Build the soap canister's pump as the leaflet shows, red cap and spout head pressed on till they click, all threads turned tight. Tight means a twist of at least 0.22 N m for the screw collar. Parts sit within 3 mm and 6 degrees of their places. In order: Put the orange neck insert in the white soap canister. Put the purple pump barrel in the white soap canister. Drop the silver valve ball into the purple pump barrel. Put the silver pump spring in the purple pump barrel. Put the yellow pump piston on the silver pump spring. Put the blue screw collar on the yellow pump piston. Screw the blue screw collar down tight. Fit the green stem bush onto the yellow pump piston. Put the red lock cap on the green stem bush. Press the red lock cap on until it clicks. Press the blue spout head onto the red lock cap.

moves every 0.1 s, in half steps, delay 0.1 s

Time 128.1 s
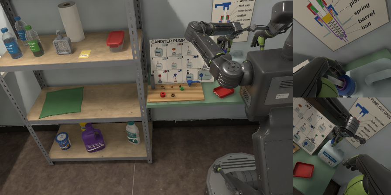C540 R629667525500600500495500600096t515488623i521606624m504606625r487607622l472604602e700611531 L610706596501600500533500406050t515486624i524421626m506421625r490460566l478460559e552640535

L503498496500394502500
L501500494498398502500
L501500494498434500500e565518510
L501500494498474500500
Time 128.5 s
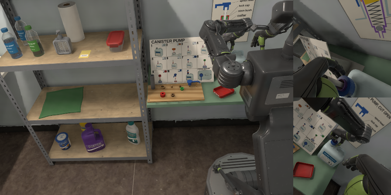C540 R629667525500600500495500600096t515488623i521606624m504606625r487607622l472604602e700610531 L610706597500600501589500455050t515486624i524421626m506421625r490460566l478460559e572643540

hold
hold
hold
hold
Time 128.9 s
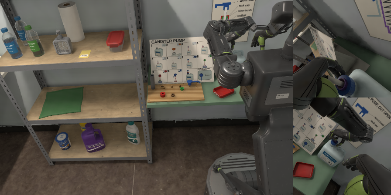C540 R629667525500600500495500600096t515488623i521606624m504606625r487607622l472604602e700610531 L610706596500600500594500466050t515486624i524421626m506421625r490460566l478460559e575644540

L500498498500502500500t500489500i500511500m501511500
L500498498500506500500t500488500i500512500m501512500
L500496498500510500500t500488500i500513500m500512500
L500498498500516500500t500497499i499502499m500501499
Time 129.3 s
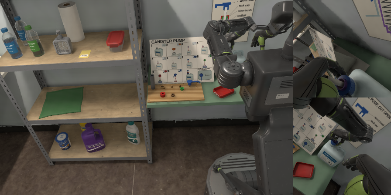C540 R629667525500600500495500600096t515488623i521606624m504606625r487607622l472604602e700611531 L610706596500600500593500463040t515482625i524427626m507427626r490460566l478460559e575643540

L502498498500522500500t501489497i499505498m499504497r500500498l501500499
L503498496500532500500t502480495i498508497m500507496r500500497l501500497
L500498498500550500500t502479496i499511498m500509497
L500496498500572500500t501480496i499512498m500511497r500500497
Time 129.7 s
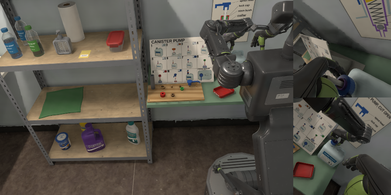C540 R629667525500600500495500600096t515488623i521606624m504606625r487607622l472604602e700611531 L610706596500600500584500445039t515480624i524426625m506427625r490460564l479460557e571642540

L500496498500588498500r500500497l500500498
L500496498500594498500l500500498
L500496498500594500500r500500497l500499498
L500498498500594500500
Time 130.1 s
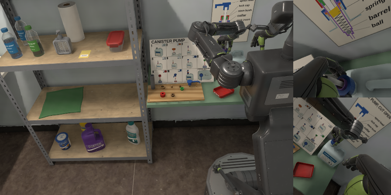C540 R629667525500600500495500600096t515488623i521606624m504606625r487607622l472604602e700611531 L610706596500600499533499406038t515480624i524427626m506427625r490460561l479460555e555641536

L501498496500596500500m500510497r500499497l500499498
L501498496500596500500
L501498496500596500500
L501498496500594500500r500499498l500499498
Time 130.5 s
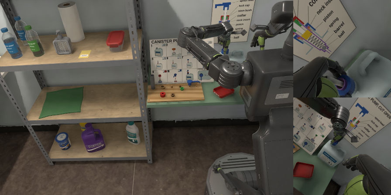C540 R629667525500600500495500600096t515488623i521606624m504606625r487607622l472604602e700611531 L610706596499600499463499407038t515480624i524427626m506427625r490459558l478459553e540645531

L500498498500594500500
L500498498500594500500
L500498498500596500500r499498499
L499498496498596500500
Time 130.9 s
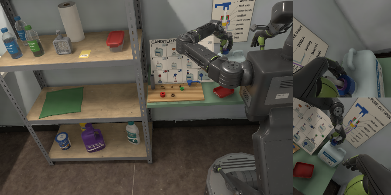C540 R629667525500600500495500600096t515488623i521606624m504606625r487607622l472604602e700610531 L610706597498600501412499452038t516480624i524426626m506427625r490458556l478458551e538653530

L501498496498596500500
L501498496498590500500
L501498496498558500500
hold
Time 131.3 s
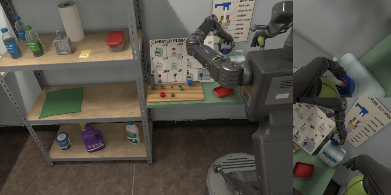C540 R629667525500600500495500600096t515488623i521606624m504606625r487607622l472604602e700610531 L611706597500600501401500516038t516480624i524426626m506427625r490457556l478458551e551660537

Lt499481495
hold
Lt500486497i498509498m500508498
L499498496500496500500t501495499i499503499m500503499
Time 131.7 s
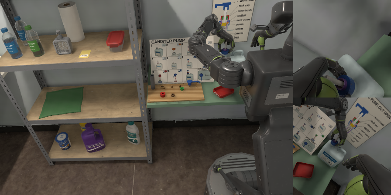C540 R629667525500600500495500600096t515488623i521606624m504606625r487607622l472604602e700610531 L611706597500600501402500520038t514480624i524427626m506427625r490457556l478458551e555661538

L499498496500492500500t501501500i500499500m500499500
L498498498500488500500t502503500i501496500m500497500
L500496498500482500500t502505500i500495500m500495500
L500498498500472500500t501505500i500494500m500494500r500502504l500502504
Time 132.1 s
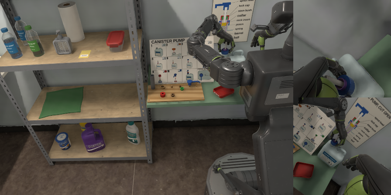C540 R629667525500600500495500600096t515488623i521606624m504606625r487607622l472604602e700610531 L610706596500600501401500513043t515482624i525424626m506424626r490457556l478458551e553661537

L500498498500460500500t500503500i499497500m500497500r500501504l500501503e460494484
L500498498500438500500r500502507l501502506
Re500500500 L502496498500420500500m500501500r500500504l501500503e442466473
L503498496500416498500i500501500r500500504l500500503
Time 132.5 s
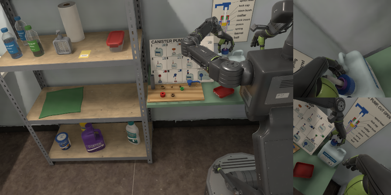C540 R629667525500600500495500600096t515488623i521606624m504606625r487607622l472604602e700610531 L610707597499600500403499476051t515486624i524420626m506420626r490459561l478460556e544660534

L501494496500422498500r500500502l500500502
L503496496500426498500r500500502e486452488
L502496498500428498500
L502498498500428498500r500500501l501500501e514448500
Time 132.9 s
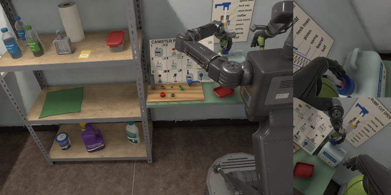C540 R629667525500600500495500600096t515488623i521606624m504606625r487607622l472604602e700610531 L610707596500600500432500427051t515486624i524421626m506421626r490459564l478460558e537650529

L502498498500426500500r500501501
L502496498498418500500
L504498499498410498500r500501501l500501501
L502498500500402500500e567482527
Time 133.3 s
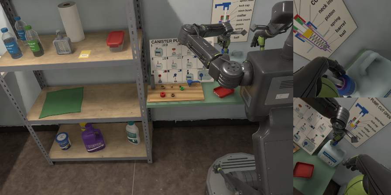C540 R629667525500600500495500600096t515488623i521606624m504606625r487607622l472604602e700610531 L610706596500600499483499401051t515486624i524421626m506421626r490460566l479460559e541641531

L502498498500396500500
L502496498500394500500e590494530
L503498496498394500500
L501498496498394502500
